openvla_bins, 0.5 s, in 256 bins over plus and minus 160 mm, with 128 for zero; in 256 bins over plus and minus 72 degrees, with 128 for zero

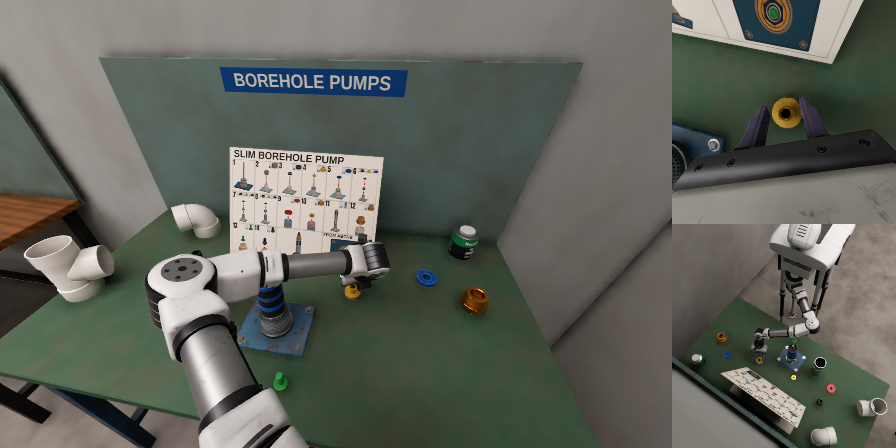R 53 170 771, -14 41 90, 96 -15 21, 42. Base. Head 5 36. Camera 647, 0 -81 -59

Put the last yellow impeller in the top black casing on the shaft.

127 139 134 128 129 129 98 128 128 128 128 128
